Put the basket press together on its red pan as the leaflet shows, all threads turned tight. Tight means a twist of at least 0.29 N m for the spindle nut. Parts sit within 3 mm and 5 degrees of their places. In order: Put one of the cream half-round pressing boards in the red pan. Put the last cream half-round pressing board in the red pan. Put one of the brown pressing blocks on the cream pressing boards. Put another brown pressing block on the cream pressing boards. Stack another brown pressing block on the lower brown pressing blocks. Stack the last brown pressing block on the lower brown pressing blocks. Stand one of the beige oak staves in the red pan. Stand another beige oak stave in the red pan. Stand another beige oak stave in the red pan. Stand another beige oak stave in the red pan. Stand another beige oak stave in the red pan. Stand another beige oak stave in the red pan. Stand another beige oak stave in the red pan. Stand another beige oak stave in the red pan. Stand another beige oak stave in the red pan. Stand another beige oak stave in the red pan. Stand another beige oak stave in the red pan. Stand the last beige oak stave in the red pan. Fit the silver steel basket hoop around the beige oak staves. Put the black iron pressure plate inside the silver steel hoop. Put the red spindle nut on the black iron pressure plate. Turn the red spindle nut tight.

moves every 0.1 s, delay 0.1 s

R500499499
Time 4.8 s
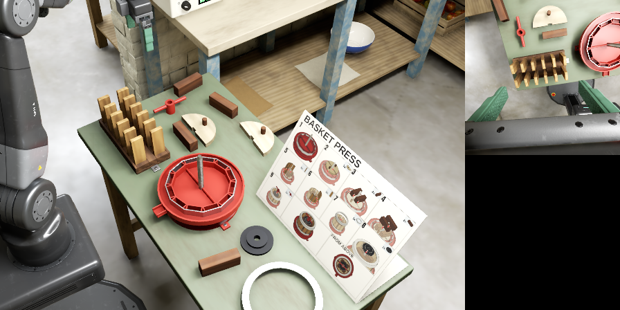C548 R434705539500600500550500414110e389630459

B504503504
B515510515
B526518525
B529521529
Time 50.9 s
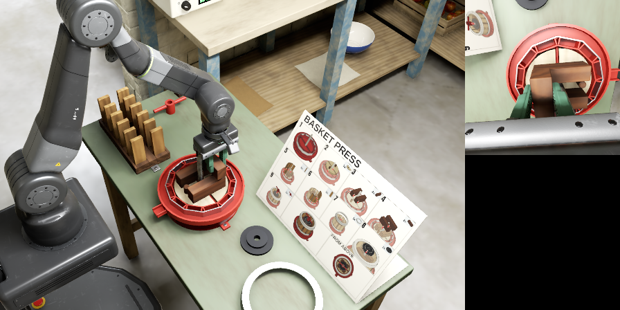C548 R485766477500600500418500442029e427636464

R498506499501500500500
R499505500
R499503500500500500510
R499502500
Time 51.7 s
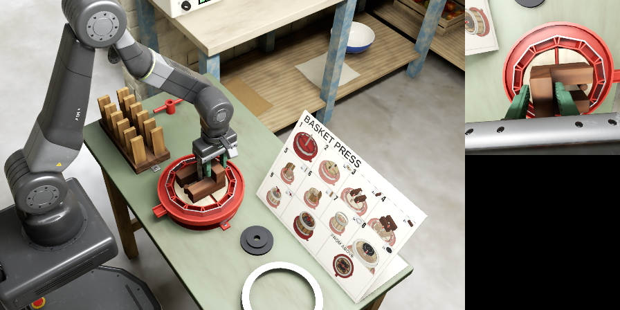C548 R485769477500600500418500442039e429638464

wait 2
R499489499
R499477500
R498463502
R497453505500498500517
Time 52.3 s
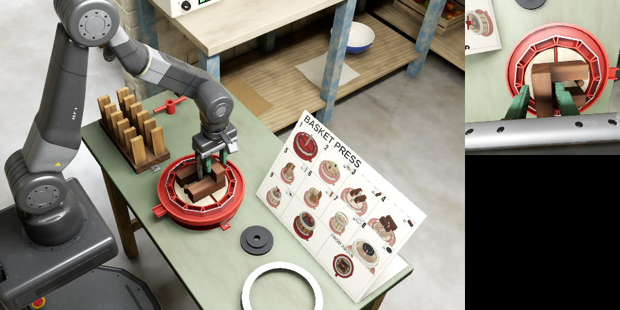C548 R485760477500600500418500442039e423634461

R495447513500494500500
R493447523500490500500
R489462538500485500500
R486483551500480500500
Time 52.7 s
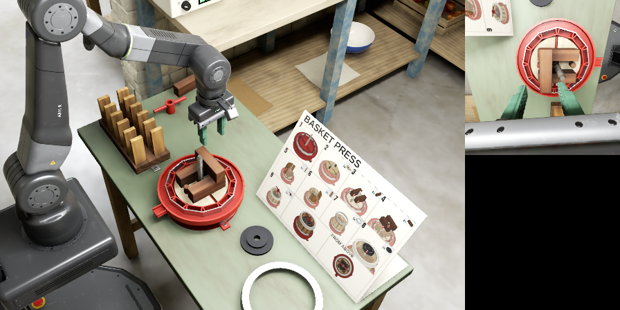C548 R482739487500600500428500431056e410629458

R485504557500477500500
R485518557500476500500
R485525556500477500500
R485527556501477500500
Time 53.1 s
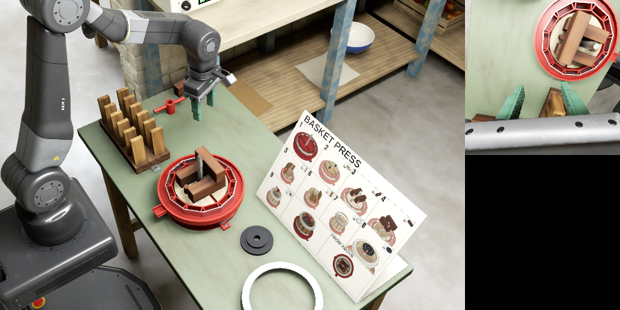C548 R476744512500600499456500410056e412633470

R485527556501477500500
R485527555501477500500
R485527555500477500500
R485526555501477500500
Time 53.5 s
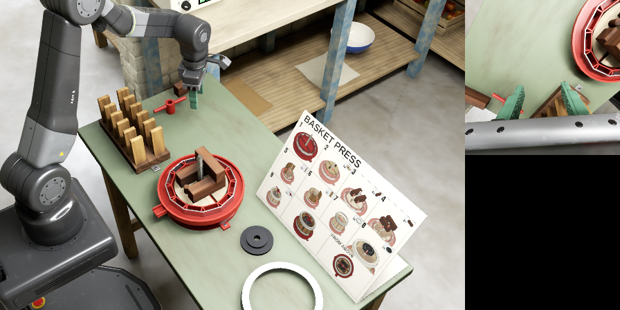C548 R469756537501600499489499401056e415641487

R485526555501477500500
R485526555501477500500
R485526555500478500500
R485526554501478500500
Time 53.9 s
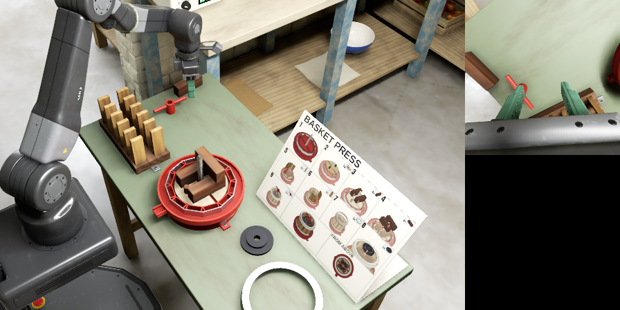C548 R464766558500600500519499402056e415649500

R486526554501477500500
R486526553501477500500
R487526550501479500500
R488524544501482500500
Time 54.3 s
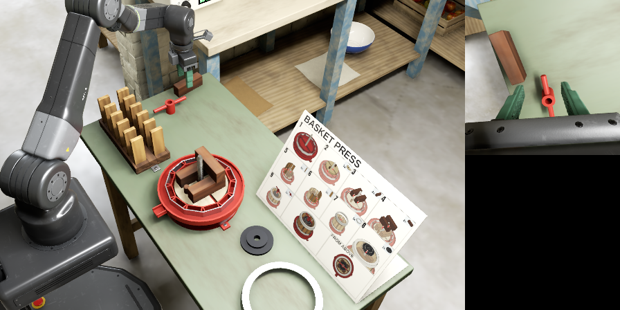C548 R457779585500600500554499416056e414669521

R492520531501487500500
R495515518501492500500
R498507507
R499502501500499500500
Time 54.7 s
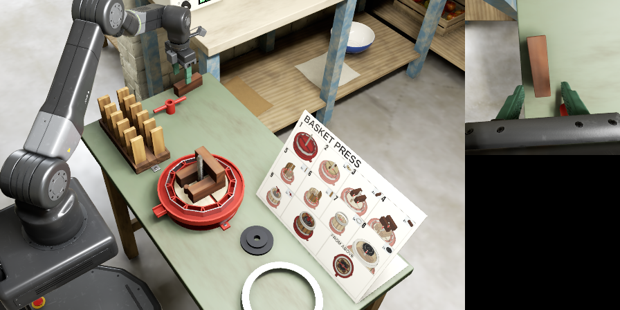C548 R454786595500600500565500424056e413678527

hold
R500499499
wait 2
R501499498
hold
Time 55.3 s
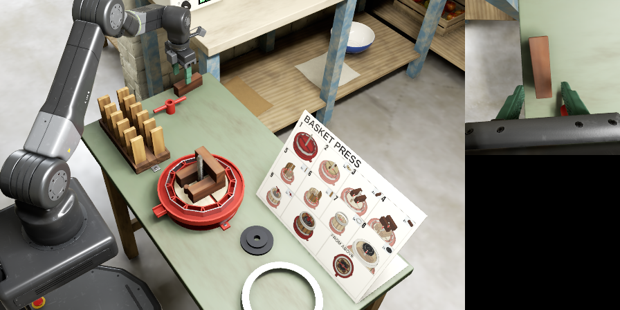C548 R454786595500600500566500424056e413678527

R500498498
hold
hold
R500499499
R500502499
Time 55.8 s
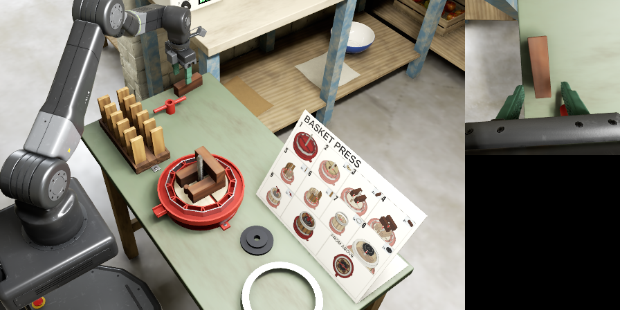C548 R454786595500600500566500424056e413678527

R499507498
R499513498
R499518499
R499519499501499500500
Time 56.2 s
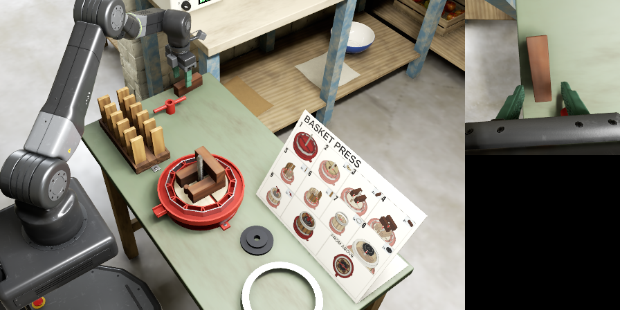C548 R454792594500600500566500424056e414681529

R499514499
R500508498500500500500
R500503499
R500500499
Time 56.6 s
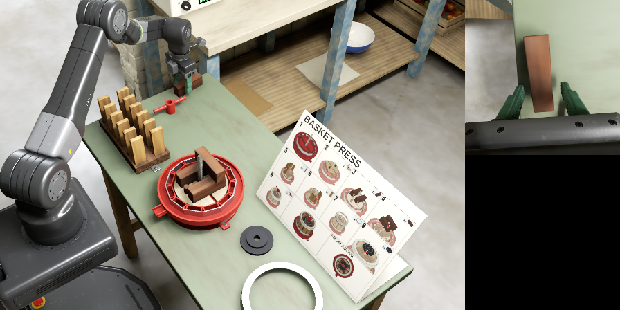C548 R454796594500600500566500425056e414683530

hold
R500499499500500500460
R500499499500500500460
R500499499500500500460
R499498499501500500460
R499498499501500500470
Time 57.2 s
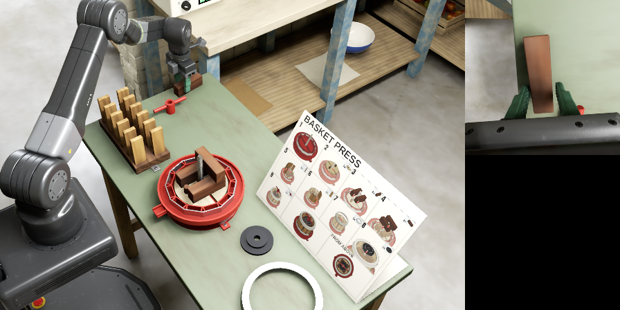C548 R454796594500600500566500425029e414683530

R500498499500500500500
hold
hold
hold
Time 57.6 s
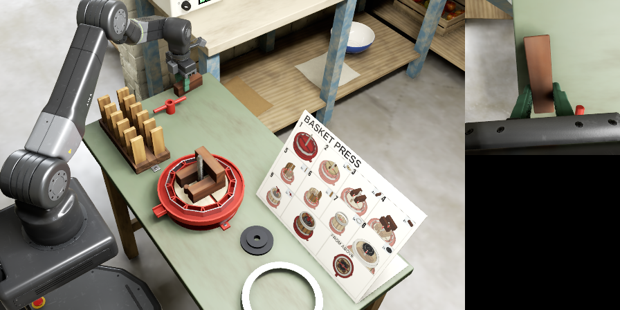C548 R454796594500600500566500425029e414684530

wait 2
R500489498
R500479497
R500467490500503500500
R500461480500508500500
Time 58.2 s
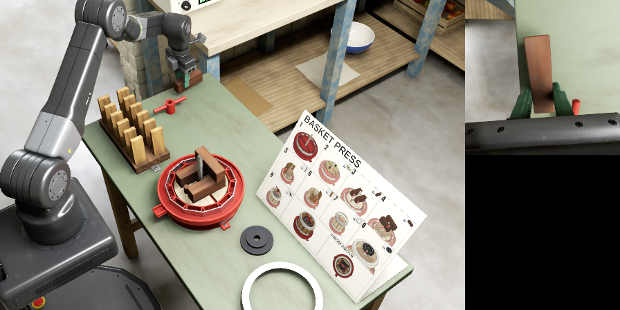C548 R454789593500600500565500424029e413678527

R501460466500513500500
R501464454500518500500
R501469446500521500500
R501473443500522500500
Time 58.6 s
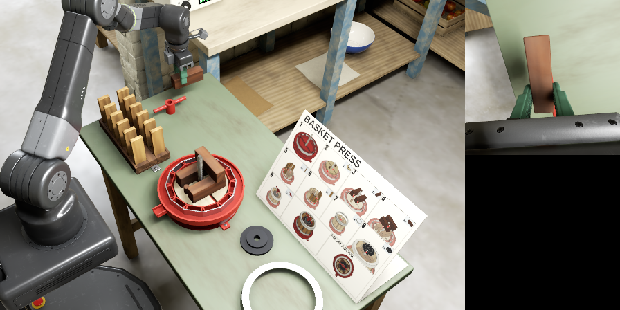C548 R455773575501600501543500410029e412659513

R502476442499522501500
R502477442499523501500
R502478442500523500500
R501478441500523500500
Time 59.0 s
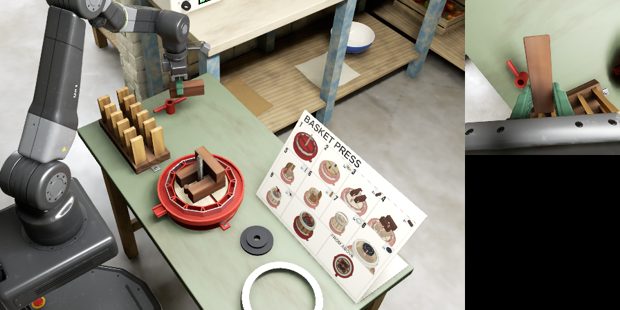C548 R455763550500600501511501401029e410644496

R501477441499523500500
R502478442499523500500
R502478442499523500500
R502478442500523500500
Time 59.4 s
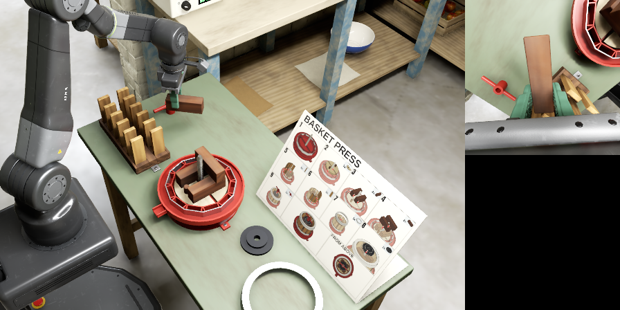C548 R456754525500600500476500403029e406633477

R501477442500522500500
R501478441499522500500
R502479441499523500500
R503480442499524500500
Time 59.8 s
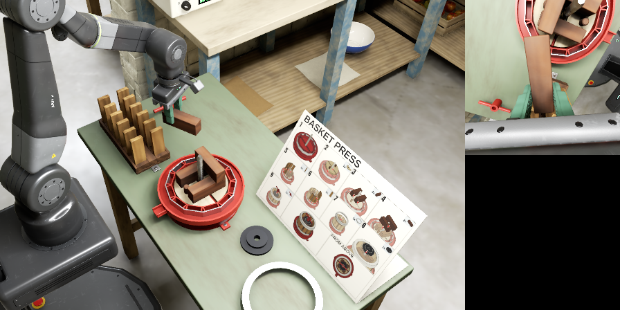C548 R457745499500600501444501417029e399626458

R504486441499524500500
R506498444499523500500
R510521461500518500500
R513541481499511500500
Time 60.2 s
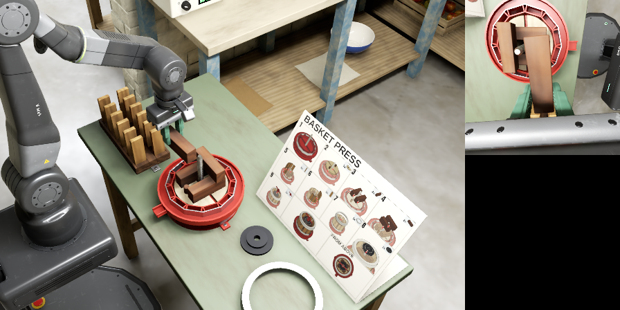C548 R459745477500600501420501439029e396625449

R513547496
R510541504
R505530504
R502520502
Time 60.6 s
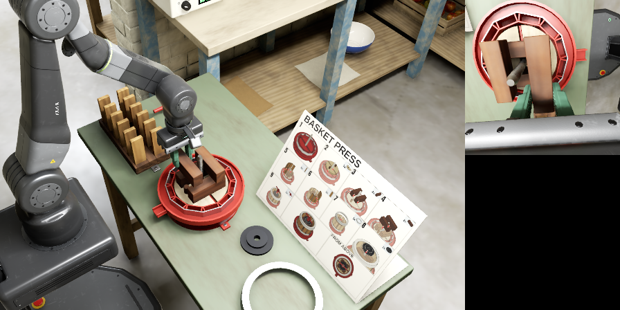C548 R463763477500600500418500442029e411630460

R501510500
hold
hold
hold
hold
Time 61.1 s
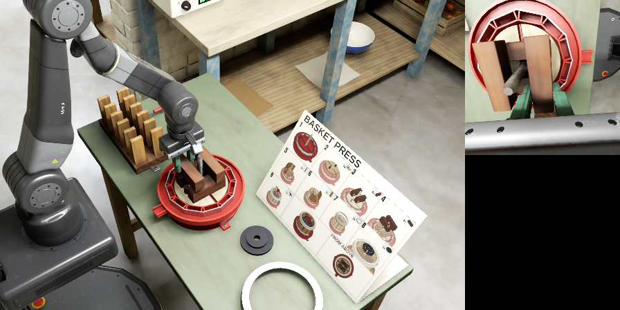C548 R464766477500600500418500442029e414631461

hold
R499499501
hold
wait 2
R501501500500501500500
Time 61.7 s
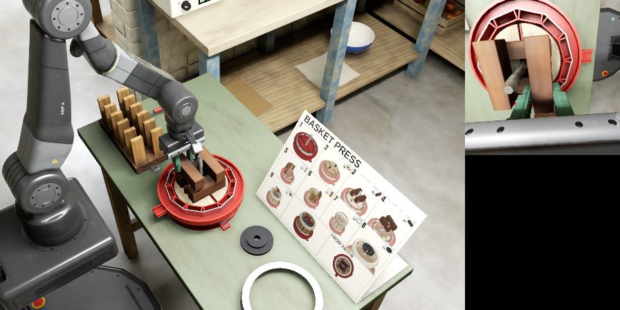C548 R464766478500600500418500442029e414631462

R502503501
R502505500
R500505500
R499505500
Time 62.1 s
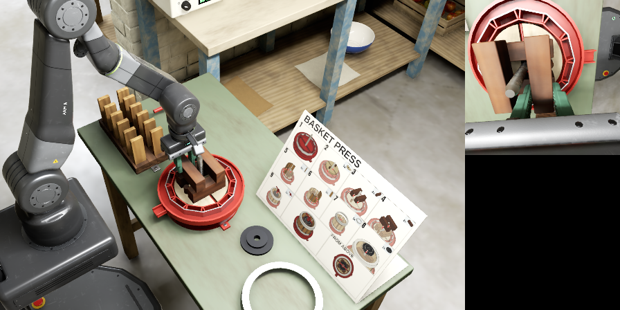C548 R464768478500600500418500443029e416632463

R500504500500500500510
R500502499
hold
hold
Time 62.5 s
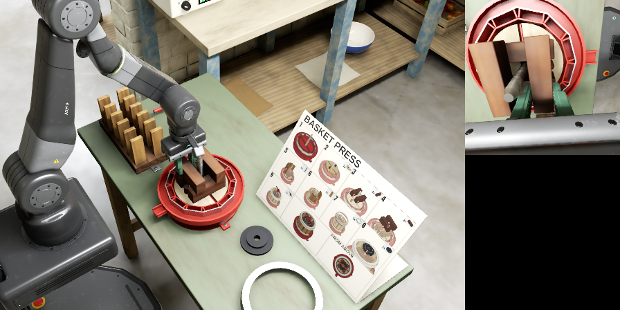C548 R465769478500600500418500443029e417632464

R499500500
hold
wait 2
R499490499
R498478501500498499491
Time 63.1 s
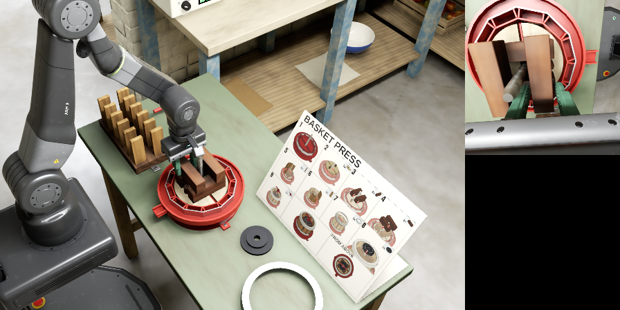C548 R464769478499600500418500443039e416632463

R495467507500492499500
R491463514500484500500
R486472522500475500500
R482484528500468500500
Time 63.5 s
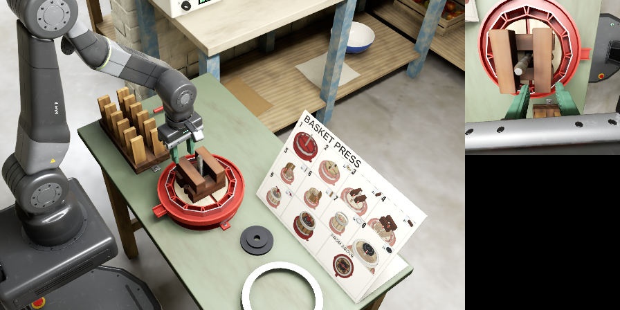C548 R462755482501600500429501430030e404627457

R481496530500465501500
R481503530500464501500
R481507531500464500500
R480509531501464500500
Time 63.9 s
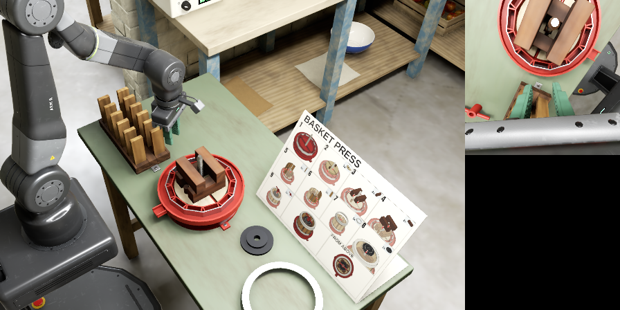C548 R454754495500600500475500403030e401628462

R480511530501465500500
R481512530500465500500
R482513530500466500500
R484514528501468500500
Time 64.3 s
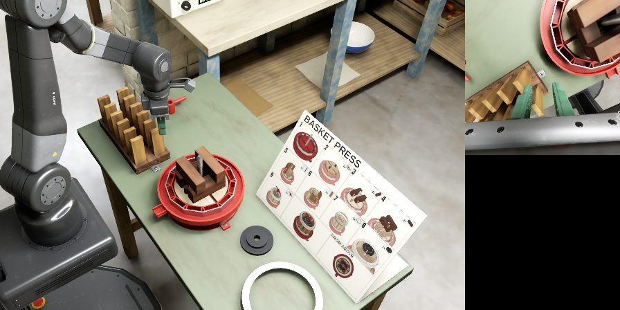C548 R445759509501600499528499404030e401630470

R487513520501476501500
R491511512500485501500
R496506505500493500500
hold
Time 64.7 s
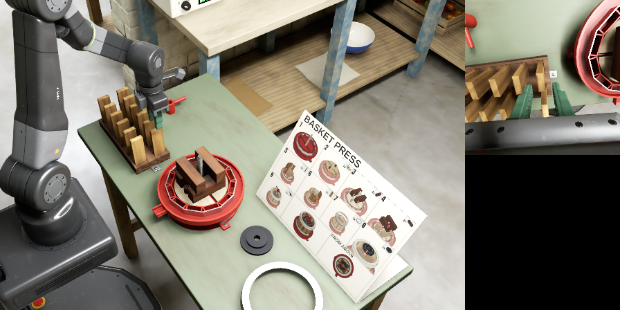C548 R441764517500600500557500418030e401632477

hold
hold
hold
hold
hold
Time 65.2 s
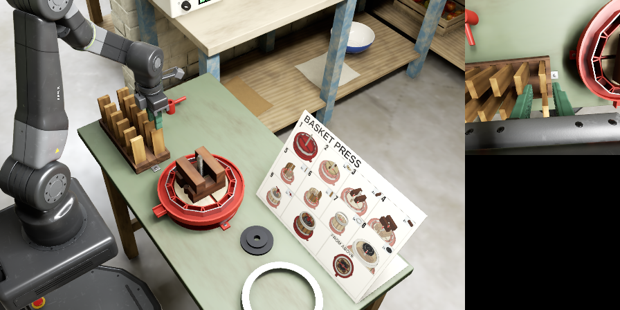C548 R441764517500600500557500418030e401632477

hold
R500504498
R500509498500499500500
R499514499
R499517499
R500515499
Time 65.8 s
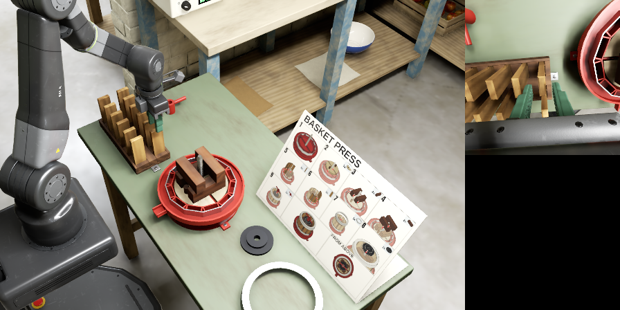C548 R440769517500600500558500418030e404634481

R500511499
hold
hold
R500499499
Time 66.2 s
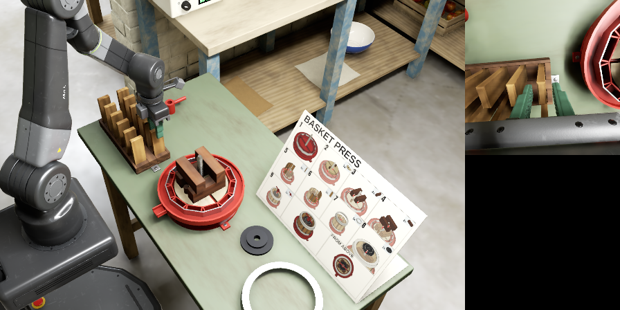C548 R440773517500600500558500418030e405636483

R500500499501500500470
hold
R500499499500500500500
hold
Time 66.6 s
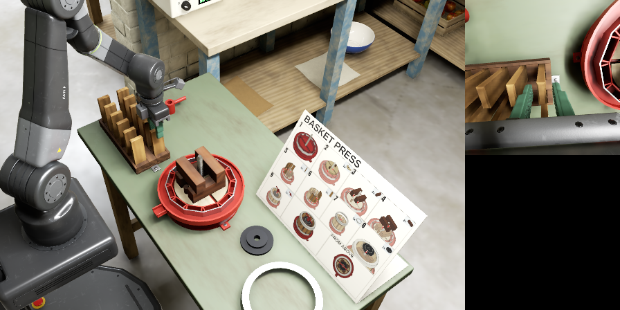C548 R441773517500600500557500418030e405636483

hold
hold
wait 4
R499493499
R499485499
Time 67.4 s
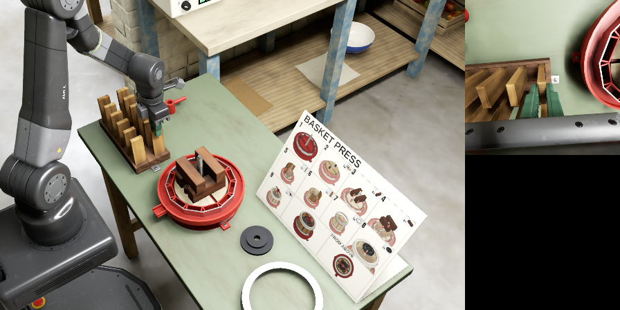C548 R441773517500600500557500418011e404635482

R500476499
R502471499500502500500
R515471495500511500500
R529474490500521500500
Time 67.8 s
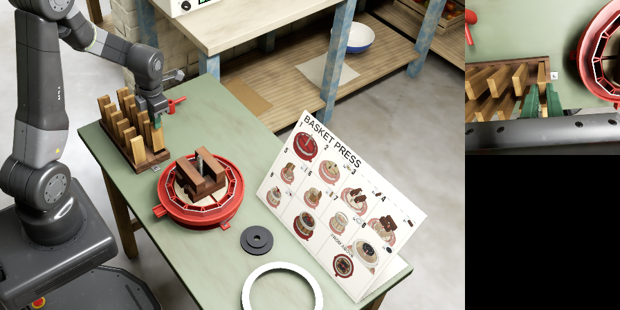C548 R442762517500600500555500416011e401631474

R540480487500528500500
R544485485500531500500
R546489485499532500500
R546490485499533500500
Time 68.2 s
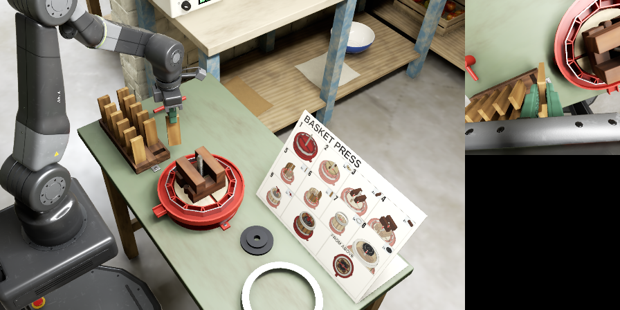C548 R459754511500600501515501401011e408631470

R546491485500533500500
R545491484500533500500
R544492483500533499500
R541494482500531499500
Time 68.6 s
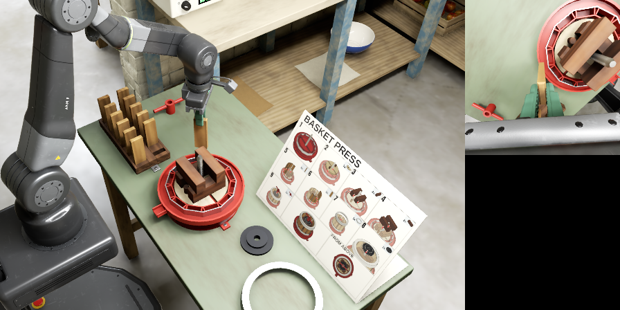C548 R479750504499600500465500406011e418634469

R528501479500525500500
R513508478500518500500
R502511484500509499500
R497511491
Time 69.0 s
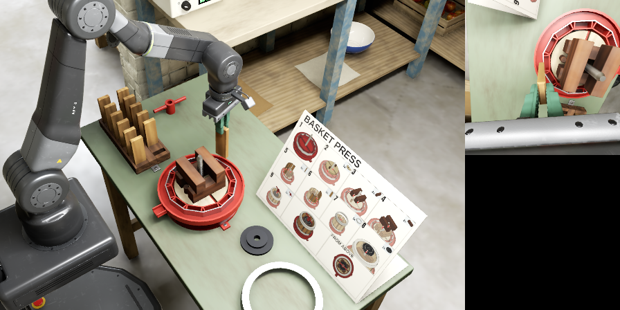C548 R490752496499600501436500423011e423636468

R496507496
hold
hold
hold
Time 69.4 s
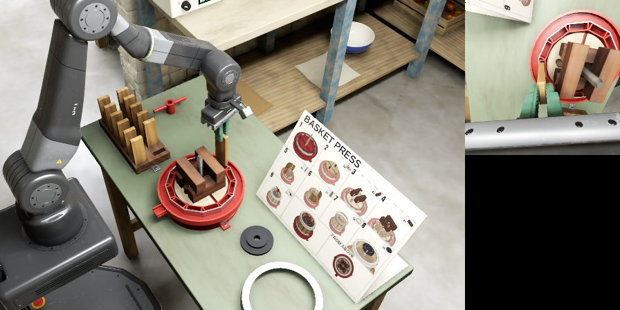C548 R489755494500600500436500423011e423636468

hold
hold
R498499500
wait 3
R499501499
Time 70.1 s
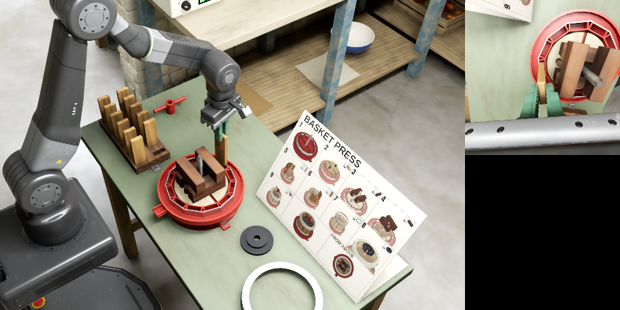C548 R489755495500600500436500423011e423636468

R499504499
R500506499499500500500
R500508499
R499509499
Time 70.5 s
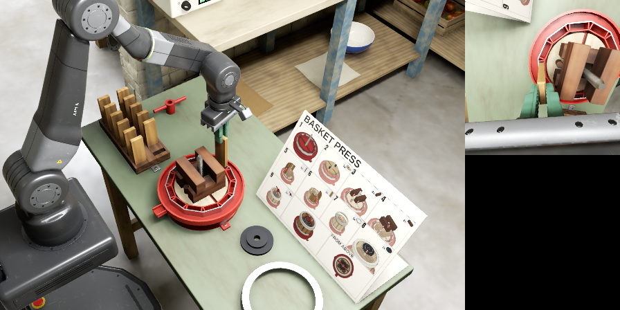C548 R489757494500600499436499423011e425637469

R499509499
R499508500
R499508500
R499507499
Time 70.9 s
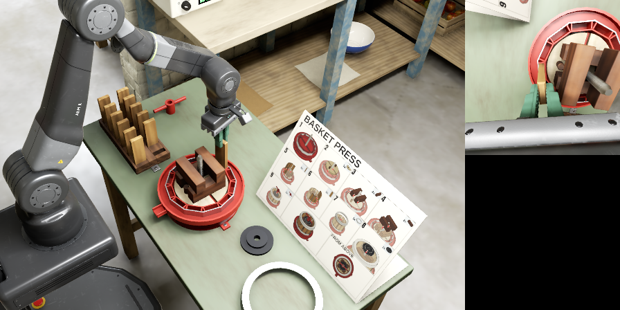C548 R489762494500600499436499423011e427638471

R499505499500501500511
R499503500
hold
hold
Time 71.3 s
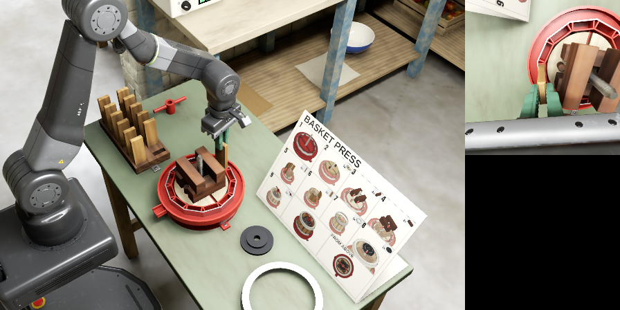C548 R489763494500600499435499424018e428639471

hold
R499499499
hold
hold
hold
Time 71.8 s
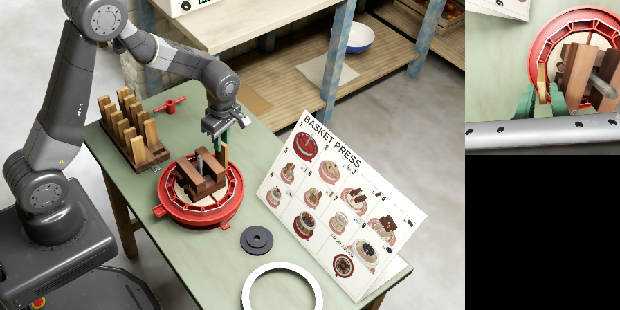C548 R489763494500600499435499424022e428639471

hold
hold
hold
R499489500500499500500
